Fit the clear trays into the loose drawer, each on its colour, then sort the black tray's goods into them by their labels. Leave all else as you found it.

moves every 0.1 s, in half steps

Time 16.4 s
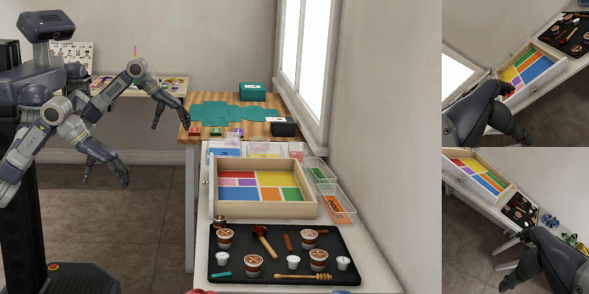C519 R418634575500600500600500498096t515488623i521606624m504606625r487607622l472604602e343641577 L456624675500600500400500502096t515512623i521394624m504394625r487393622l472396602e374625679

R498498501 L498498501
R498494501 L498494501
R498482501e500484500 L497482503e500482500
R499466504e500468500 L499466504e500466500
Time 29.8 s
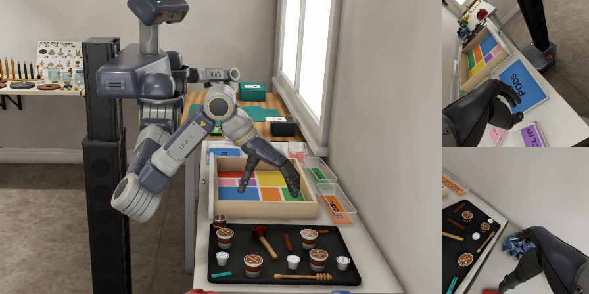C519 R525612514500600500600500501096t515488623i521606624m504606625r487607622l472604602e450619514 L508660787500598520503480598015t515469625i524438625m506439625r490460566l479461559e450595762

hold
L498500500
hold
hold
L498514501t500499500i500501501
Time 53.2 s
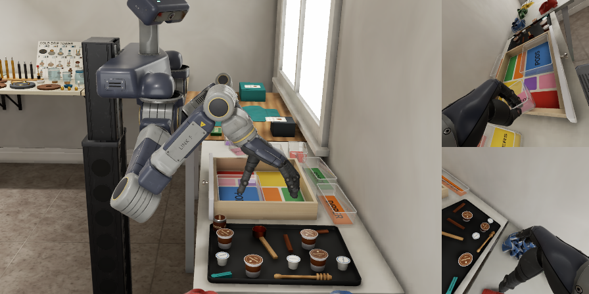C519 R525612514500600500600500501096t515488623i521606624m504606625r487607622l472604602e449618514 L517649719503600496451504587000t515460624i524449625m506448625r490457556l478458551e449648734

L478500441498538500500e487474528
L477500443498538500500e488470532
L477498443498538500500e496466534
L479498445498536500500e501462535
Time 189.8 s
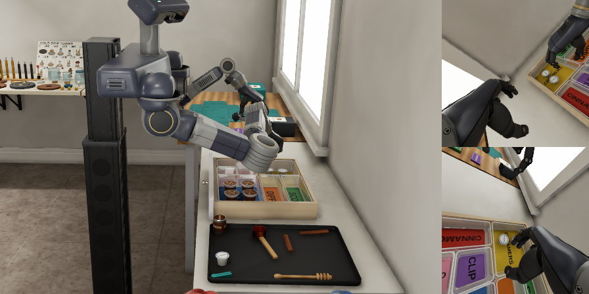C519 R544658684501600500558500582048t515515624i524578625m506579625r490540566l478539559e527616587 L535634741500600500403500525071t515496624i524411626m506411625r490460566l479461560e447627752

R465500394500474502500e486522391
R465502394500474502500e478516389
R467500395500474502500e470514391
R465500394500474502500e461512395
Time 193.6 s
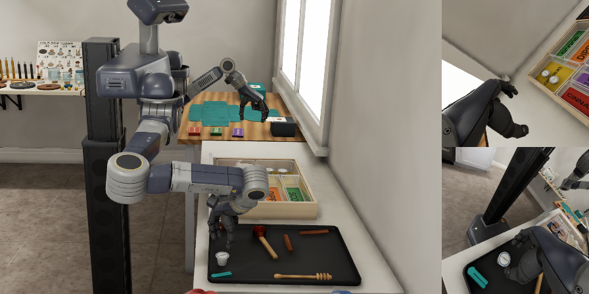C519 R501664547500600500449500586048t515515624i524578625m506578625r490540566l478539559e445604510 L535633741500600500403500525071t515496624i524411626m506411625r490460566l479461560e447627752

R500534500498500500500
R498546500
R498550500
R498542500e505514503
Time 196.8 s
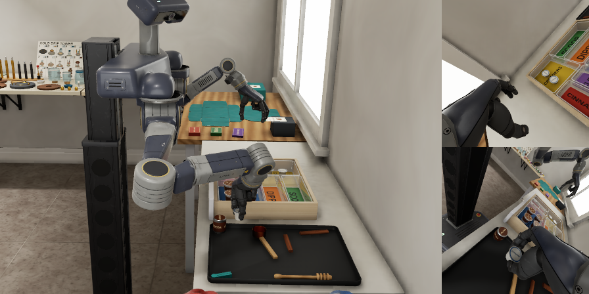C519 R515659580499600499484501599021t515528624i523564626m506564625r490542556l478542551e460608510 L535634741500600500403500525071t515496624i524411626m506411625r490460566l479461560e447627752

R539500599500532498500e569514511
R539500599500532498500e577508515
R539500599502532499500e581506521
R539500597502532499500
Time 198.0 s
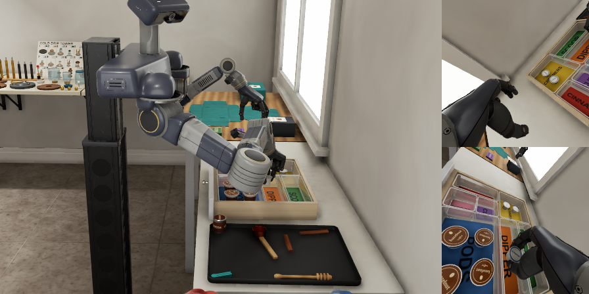C519 R542659646499600500554501584021t515528624i523564626m506564625r490542556l478542551e516612543 L535634741500600500403500525071t515496624i524411626m506411625r490460566l479461560e447627752

R541500597500532498500e554506611
R539502597500534498500e545504615
R539502597500534498500e535500614
R542500595500532498500e526494616
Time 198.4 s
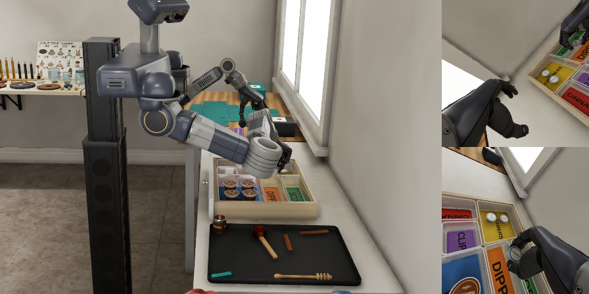C519 R551659668499600500573501568021t515528624i523564626m506564625r490542556l478542551e526612567 L535633741500600500403500525071t515496624i524411626m506411625r490460566l479461560e447626752

R542500595499532498500e518488618
R540502588499530498500
R528508567501524496500
R518518542501516496500
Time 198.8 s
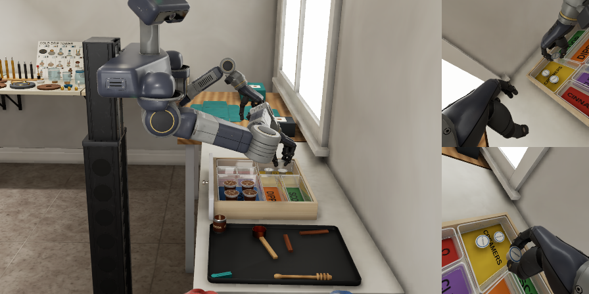C519 R558661685499600500585500553021t515528624i523564626m506564625r490542556l478542551e528610590 L535634741500600500403500525071t515496624i524411626m506411625r490460566l479461560e447626752

R510514517
R503506503
hold
hold
hold
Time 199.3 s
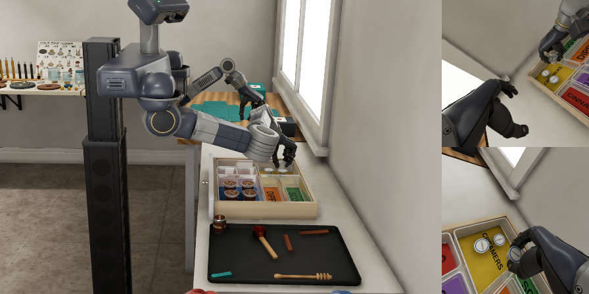C519 R559662687500600501586500551021t515528624i523564626m506564625r490542556l478542551e528611594 L535634741500600500403500525071t515496624i524411626m506411625r490460566l479461560e447626752

hold
hold
R497498495
hold
hold
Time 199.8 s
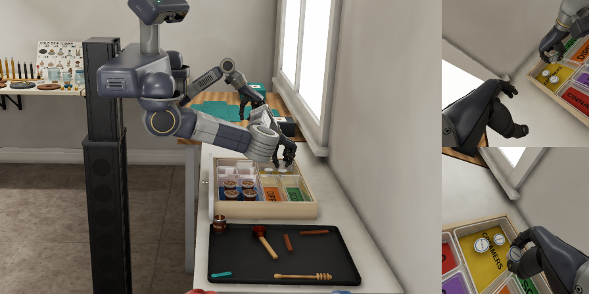C519 R559662686500600500586500551021t515528624i523564626m506564625r490542556l478542551e528611593 L535634741500600500403500525071t515496624i524411626m506411625r490460566l479461560e447627752

R499498498
hold
R499500498
R498516500500502502500
R498536500
R496548499498500500500e492518506
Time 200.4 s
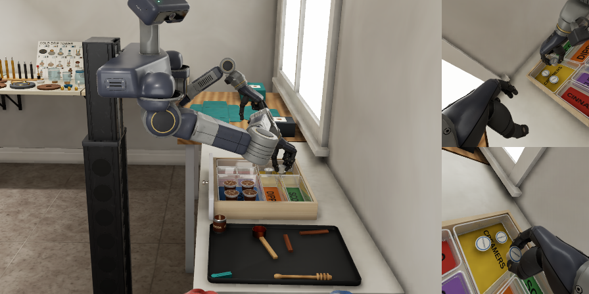C519 R559668686499600500586501551021t515528624i523564626m506564625r490542556l478542551e527613594 L535634741500600500403500525071t515496624i524411626m506411625r490460566l479461560e447627752

R497550497e493516504
R499542498
R499530498
R499516498
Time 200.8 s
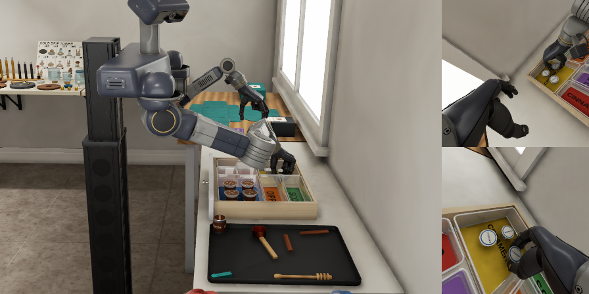C519 R559676686500600499586501551021t515528624i523564626m506564625r490542556l478542551e525616595 L535634741500600500403500525071t515496624i524411626m506411625r490460566l479461560e447626752

hold
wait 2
R498502500
hold
hold
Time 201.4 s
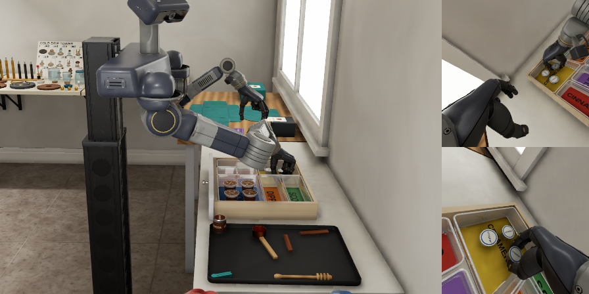C519 R559676687500600499586500551021t515528624i523564625m506564625r490542556l478542551e525617595 L535634741500600500403500525071t515496624i524411626m506411625r490460566l479461560e447626752

hold
Rt501505499i500497499m500498499
Rt500501500i500499500m500499500
Rt500499500i500502500m500502500
Rt500498500i500503500m500503500
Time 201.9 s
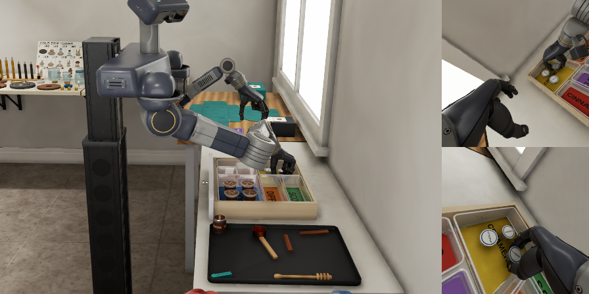C519 R559676687500600499586500551023t515526624i524565626m506564625r490542556l478542551e525617595 L535634741500600500403500525071t515496624i524411626m506411625r490460566l479461560e447626752

Rt500497500i500504500m500504500
Rt500492500i500509500m500509500r500499502l500499501
Ri500509500m500509500l501498505
Rr500499506l500499503
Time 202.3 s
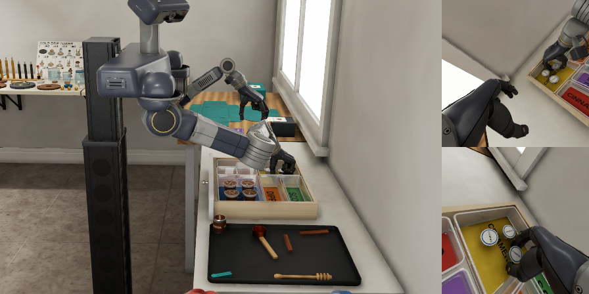C519 R559677687500600499586501551039t515520624i524573626m506573625r490541558l478541553e525617595 L535634741500600500403500525071t515496624i524411626m506411625r490460566l479461560e447626752

Rr500499504l501498503
Rl501498503
R499498498r500500502
Rr500500502
Rr500500502l500500502
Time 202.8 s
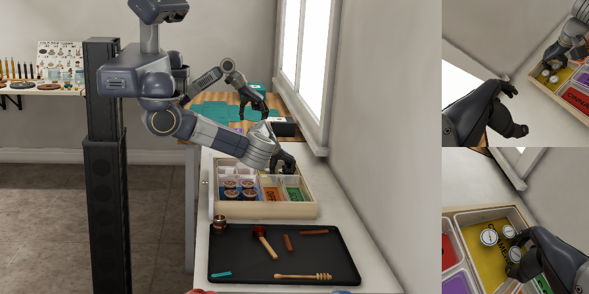C519 R559677686500600499586501551043t515518624i524576626m506576625r490540564l479538558e525617595 L535634741500600500403500525071t515496624i524411626m506411625r490460566l479461560e447626752

Rr500500502
Rr500500502
R499492498l500501501
R499478498
R499462498
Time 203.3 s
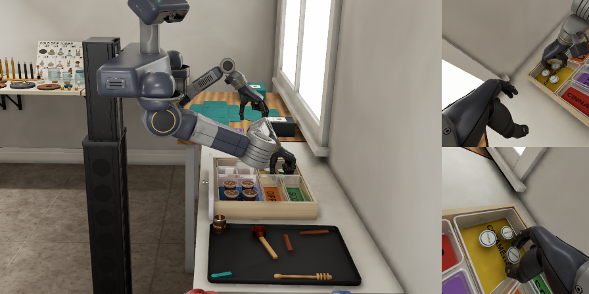C519 R559674686500600499586501551043t515518624i524576626m506576625r490540566l478539559e526616594 L535634741500600500403500525071t515496624i524411626m506411625r490460566l479461560e447626752

R499448498
R498446500e511472499
R498458500
R499472498
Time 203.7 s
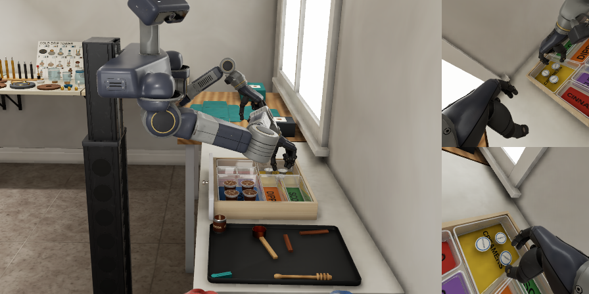C519 R559664687500600499586501551043t515518624i524576626m506576625r490540566l478539560e527611594 L535634741500600500403500525071t515496624i524411626m506411625r490460566l479461560e447627752

hold
R499496498
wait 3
Rt500499500i500502500m500499500
Rt500493502i498509502m499491497
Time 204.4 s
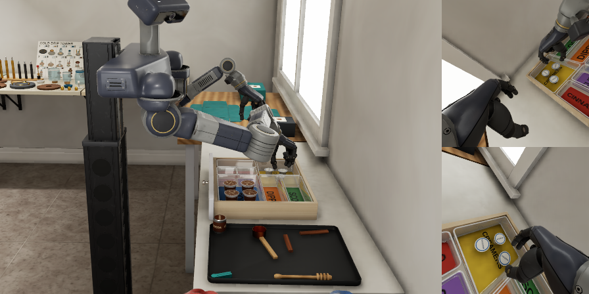C519 R559663686500600499586501551044t515517624i524577626m506575625r490540566l478539560e528611594 L535634741500600500403500525071t515496624i524411626m506411625r490460566l479461560e447627752

Rt500482502i495519501m499475480
Rt500476499i493524498m500470459
Rt500479497i494519496m501481461
Rm501494477
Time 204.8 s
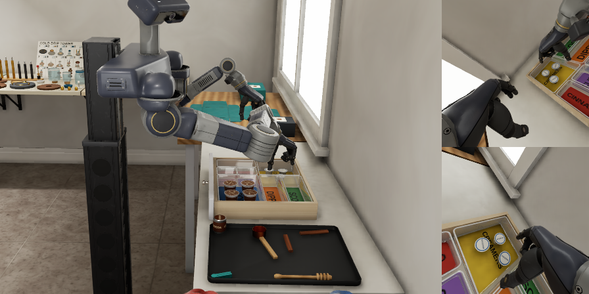C519 R559663686500600499586501551067t515491624i516604624m506544582r490540566l478539560e528611594 L535634741500600500403500525071t515496624i524411626m506411625r490460566l479461560e447627752

Rm501498492
Rm500500494
hold
R497494497t500509501i499490502
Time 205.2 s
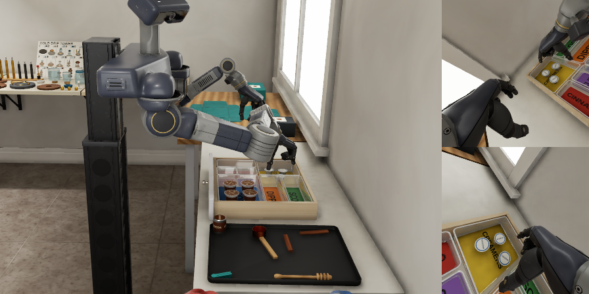C519 R559663686500600499586501551071t515489623i515605624m506544575r490540566l478539560e528611594 L535634741500600500403500525071t515496624i524411626m506411625r490460566l479461560e447627752

R495476495500498500500t500517501i499481502
R491462485502494500500t500516501
R474468463502482500500t500513500i500488500
R460484438500472500500t500503500i500499500e504502420
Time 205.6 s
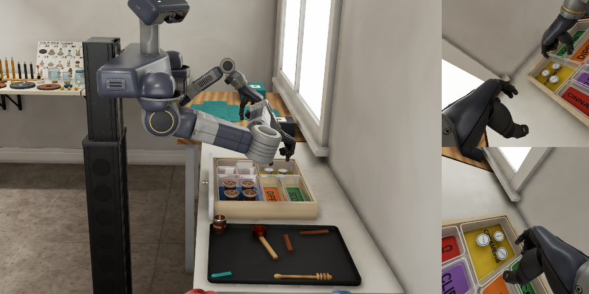C519 R555657681500600500581500559041t515508624i515585625m506544575r490540566l478539560e529610588 L535634741500600499403500525071t515496624i524411626m506411625r490460566l479461560e447627752

R455494427500466500500t501508500i501494500m500500498r500500499l501500499e498506409
R453498424500464500500t500505500i500495500m500500499r500500501l501500500e491510407
R451500426500464500500e484510409
R452500428500464502500t500502500i500497500r500501500e478506414
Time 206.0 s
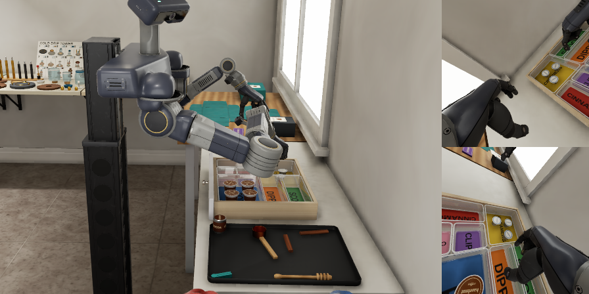C519 R545656665500600500562500578034t515513624i515580625m506544573r490540566l479539559e527611567 L535633741500600500403500525071t515496624i524411626m506411625r490460566l479461560e447627752

R452500428500464502500t501507500i501493500m500500499r500501498l500500499e474504417
R453500426500464500500t500501500i500498500m500500501r500500499l500499500e468502416
R453500426500466500500i500502500r500500501l500500501e463500418
R453500426500466502500l500500501
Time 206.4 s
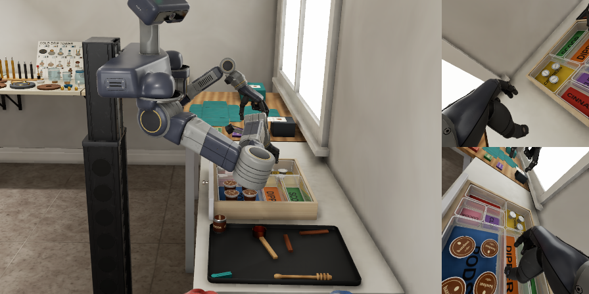C519 R535656649501600500539500592031t515515624i515579625m506544574r490540566l479539560e519612548 L535633741500600500403500525071t515496624i524411626m506411625r490460566l479461560e447627752

R453500426500464502500
R454500429500464502500
R454500429500464502500
R455500427500464500500e445492441
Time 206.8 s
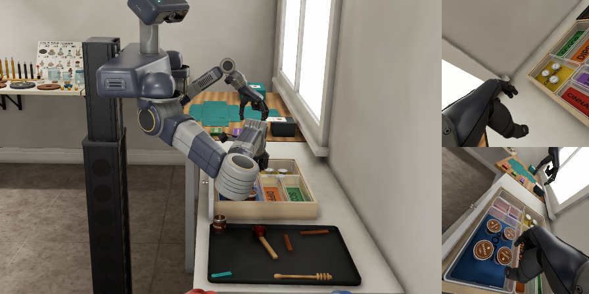C519 R525656633500600501513499599032t515514624i515580625m506544574r490541566l479539560e508612533 L535634741500600500403500525071t515496624i524411626m506411625r490460566l479461560e447627752

R453500426500466500500
R453500426498466501500
R455500427498464501500
R455500427500464502500
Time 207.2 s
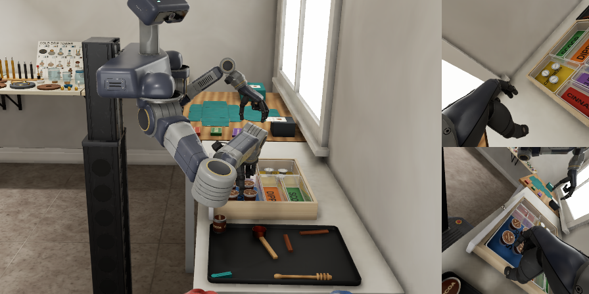C519 R515656617500600500486500599032t515514624i515580625m506544574r490541566l479539560e494611521 L535633741500600500403500525071t515496624i524411626m506411625r490460566l479461560e447627752

R455500427500464502500
R453500426498464501500e440492468
R453500426498464501500e441486471
R456502429500466502500e444488478
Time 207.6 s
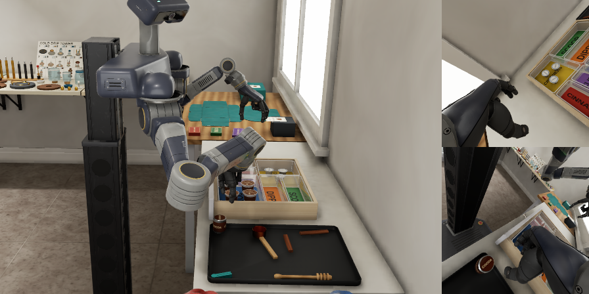C519 R504656601500600501460499592032t515514624i515580625m506544574r490541566l479539560e479610514 L535633741500600500403500525071t515496624i524411626m506411625r490460566l479461560e447627752

R467506444498474500500
R477510461498482500500
R489508479498490501500
hold
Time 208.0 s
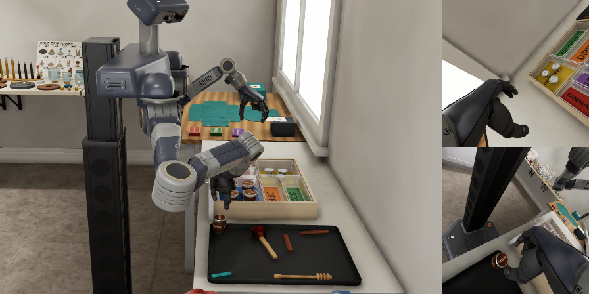C519 R500658594500600501450499587032t515514624i515580625m506544574r490541566l479539560e472610512 L535633741500600500403500525071t515496624i524411626m506411625r490460566l479461560e447627752

hold
R498500500
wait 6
R498500500
hold
hold
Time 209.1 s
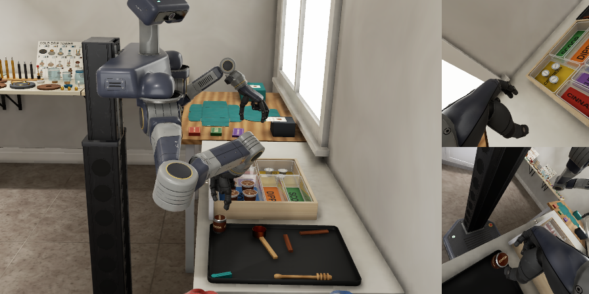C519 R500658594499600500450500586032t515514624i515580625m506544574r490541566l479539560e472610512 L535633741500600500403500525071t515496624i524411626m506411625r490460566l479461560e447627752

R498518500
R497536497500498498500
R497546497
R496550499
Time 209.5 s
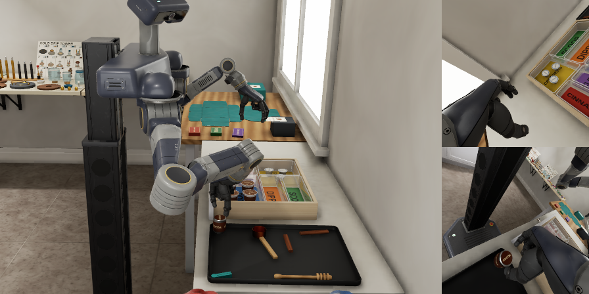C519 R500665594500600500449500586032t515514624i515580625m506544574r490541566l479539560e470613513 L535633741500600500403500525071t515496624i524411626m506411625r490460566l479461560e447627752

R498542500e495514503
R500530500e500506502
R498516500
hold
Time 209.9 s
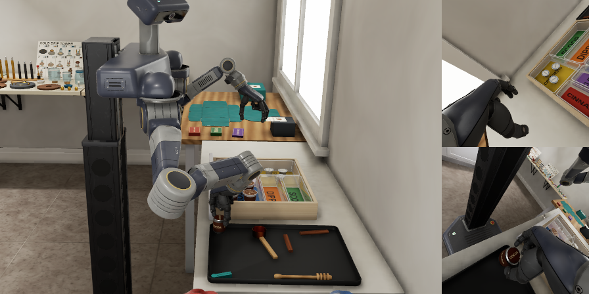C519 R500672594500600500449500586032t515514624i515580625m506544574r490541566l479539560e470615513 L535633741500600500403500525071t515496624i524411626m506411625r490460566l479461560e447626752

hold
Rt500505500i500496500
Rt500511500i500489500
Rt500505500i500495500m500500499r500500499l500500499
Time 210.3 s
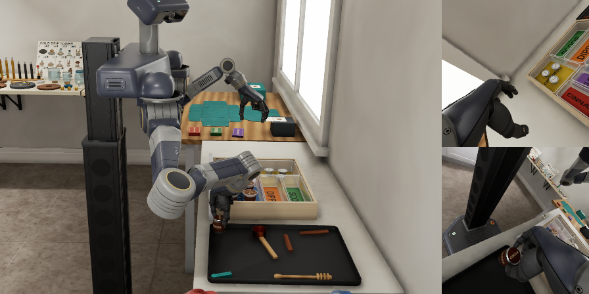C519 R500672594500600500449500586023t515521624i515573626m506544574r490541566l479539560e470615513 L535633741500600500403500525071t515496624i524411626m506411625r490460566l479461560e447626752

Ri500498500m500500499
Rt500503499i500495499
Rt501510498i501488498m500500498r500500498l501500498
Rt501516497i502483496m500500497r500500497l501501497
Rt501516497i502483496m500500497r500500497
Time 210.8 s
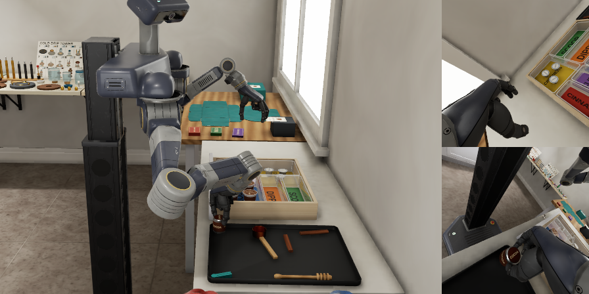C519 R500672594500600500449500586021t515521624i515571625m506544572r490540564l479539557e470615513 L535633741500600500403500525071t515496624i524411626m506411625r490460566l479461560e447626752

Rt501518496i502483496m500500497r500500497l501500498
Rm500500497r500500497l500500498
Rm500500497l500500498
Rm500500497r500500497l500500498
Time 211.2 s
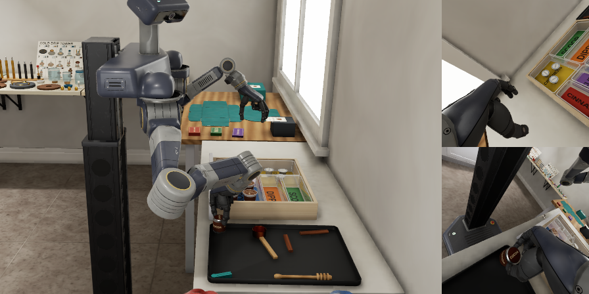C519 R500672594500600500449500586020t515522624i515571625m506544568r490540560l479540555e470615513 L535633741500600500403500525071t515496624i524411626m506411625r490460566l479461560e447626752

hold
R498496500m500500497r500501497l500501498
R498478500
R500454500
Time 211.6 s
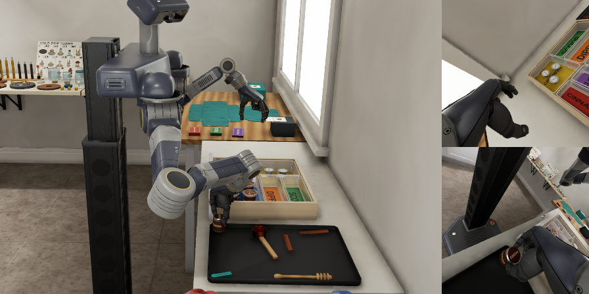C519 R500670594500600500449500586020t515522624i515571625m506544564r490541557l478541552e470614513 L535633741500600500403500525071t515496624i524411626m506411625r490460566l479461560e447626752

R500428506m500501498r500501499l500501499
R499412518500498500500e536466497
R501420544500496500500e568468509
R503436571502494500500r499501499e596476526
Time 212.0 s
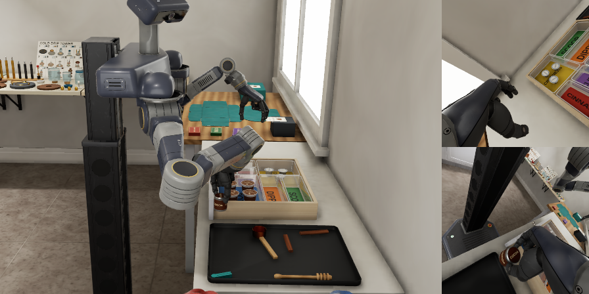C519 R501653599501600500448500585021t515522624i515571625m506545562r490542556l478542551e478608513 L535633741500600500403500525071t515496624i524411626m506411625r490460566l479461560e447626752

R506462590501492502500e616484546
R508484599500492500500
R507494603500492500500
R505498602502492500500e600498585
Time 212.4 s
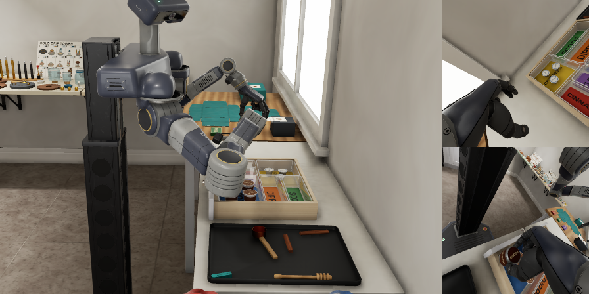C519 R502648620500600500442500582021t515522624i515571625m506545562r490542556l478542551e504606527 L535634741500600500403500525071t515496624i524411626m506411625r490460566l479461560e447626752

R506500600502492499500e588492592
R507500601500492498500e578496600
R507500601502492499500e565498603
R506500600502492500500e553496600
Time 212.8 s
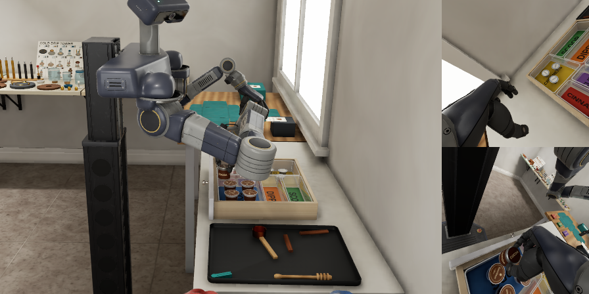C519 R504648643500600500437500578021t515522624i515571625m506545562r490542556l478542551e522605549 L535634741500600500403500525071t515496624i524411626m506411625r490460566l479461560e447627752

R507498601502492500500e543496606
R507498601502492499500e533496605
R506500600500492498500e523496603
R506502600500492498500e515494605
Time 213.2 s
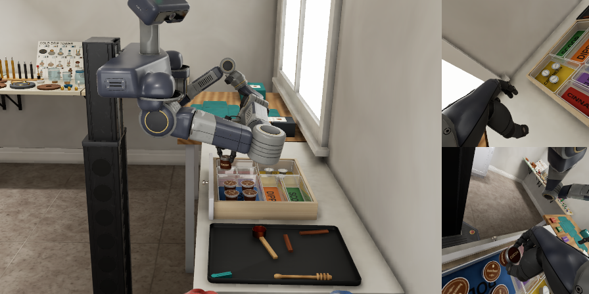C519 R506648666499600500432500574021t515522624i515571625m506545562r490542556l478542551e530603573 L535634741500600500403500525071t515496624i524411626m506411625r490460566l479461560e447626752

R507508597502492499500e505498602
R507516588502494499500e497504594
R504530557502496500500e493514560
R502540525t503517497r500501500
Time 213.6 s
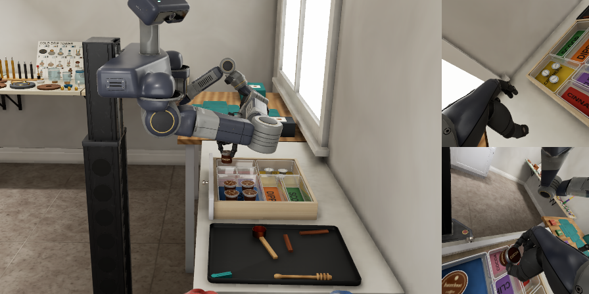C519 R507652685499600500429500570021t515522624i515571625m506545562r490543556l478542551e530604592 L535634741500600500403500525071t515496624i524411626m506411625r490460566l479461560e447627752

R501528504
R499510498
R499500498500500498500
hold
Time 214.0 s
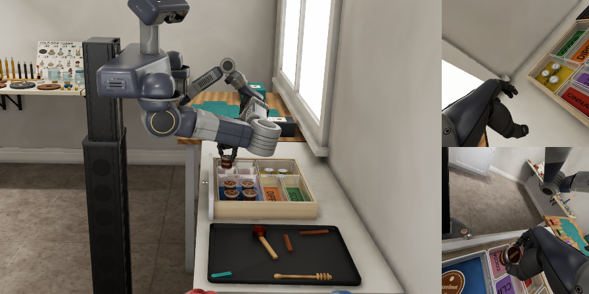C519 R508656686499600500429499570021t516522625i515571625m506545562r490543556l478542551e529606593 L535633741500600500403500525071t515496624i524411626m506411625r490460566l479461560e447627752

R499498498
hold
Rt501517496
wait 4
R497498497
hold
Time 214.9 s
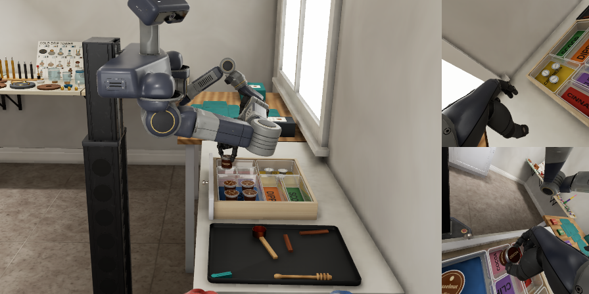C519 R508656686500600500429500570021t516522625i515571625m506545562r490543556l478542551e529606593 L535634741500600500403500525071t515496624i524411626m506411625r490460566l479461560e447627752

hold
hold
R497518495
R496538493t500517496
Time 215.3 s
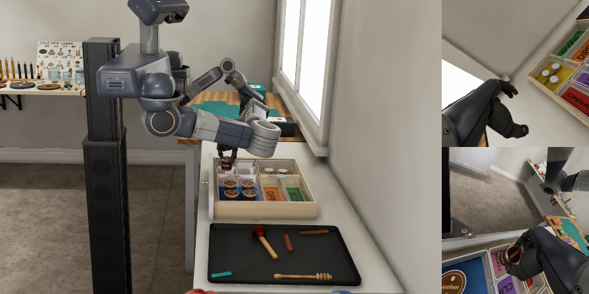C519 R507659685500600500429500570021t516522625i515571625m506545562r490543556l478542551e529607593 L535634741500600500403500525071t515496624i524411626m506411625r490460566l479461560e447627752

R497548495
R499548498e493520504
R497542497e495514505
R498530500500500498500
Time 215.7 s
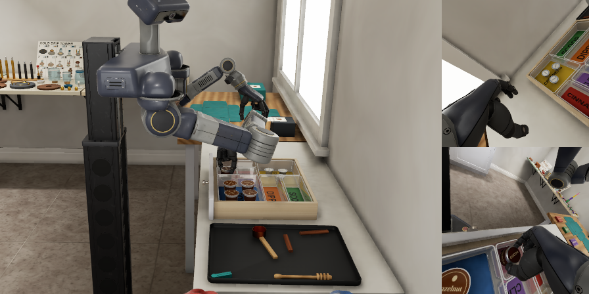C519 R507669685500600500429500570021t515522624i515571625m506545562r490543556l478542551e528612592 L535634741500600500403500525071t515496624i524411626m506411625r490460566l479461560e447626752

R499516498
R499504498
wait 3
Rt501509498i501491498
Rt499500500i500499500
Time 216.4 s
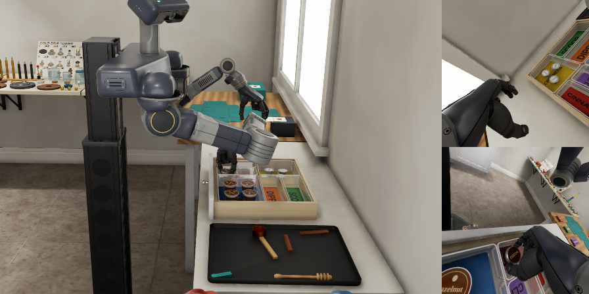C519 R507670685500600500429500570021t515522624i515571625m506545562r490543556l478542551e527613592 L535634741500600500403500525071t515496624i524411626m506411625r490460566l479461560e447626752

Rt500499500i500502500
Rt500498500i500503500
Rt500497500i500503500
Rt500495500i500504500m500499503r500499502l500499501
Rt501497500i500503500m500499507r500500504l500500503
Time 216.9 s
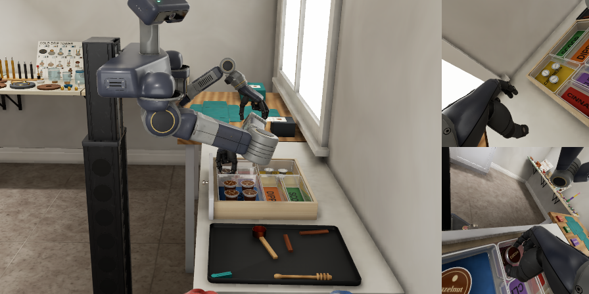C519 R507670685500600500429500570027t514518625i515576626m506544563r490543557l478541551e527613592 L535634741500600500403500525071t515496624i524411626m506411625r490460566l479461560e447626752

Rm500499508r500499504l500499503
Rm500500506r500497504l501497504
Rm500500505r500497504l501498504
Rr500499505l501499503
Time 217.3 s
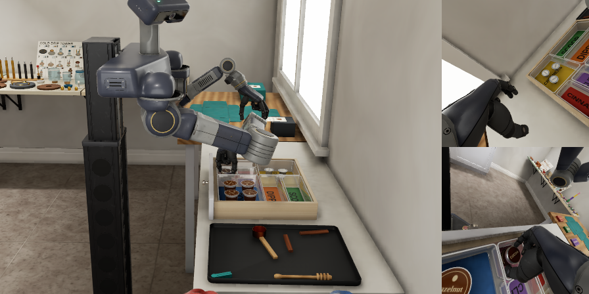C519 R507670685500600500429500570029t515516624i515577625m506543572r490540562l478539556e527613592 L535634741500600500403500525071t515496624i524411626m506411625r490460566l479461560e447626752

hold
Rl500500502
hold
hold
R498476500
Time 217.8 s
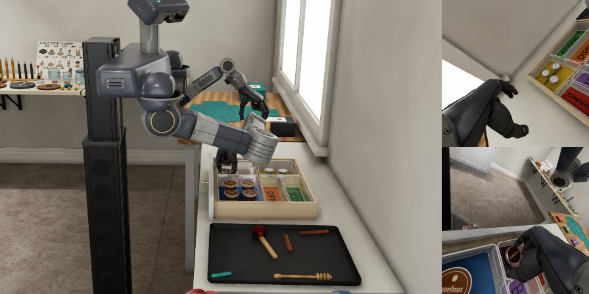C519 R507670685500600500429500570029t515516624i515577625m506543574r490540566l478539559e527613592 L535634741500600500403500525071t515496624i524411626m506411625r490460566l479461560e447626752

R499452496
R505434481500502500500
R512430460500508500500t500496500i500504500e514464460
R523452434500512500500t500488500i500512500e510474428
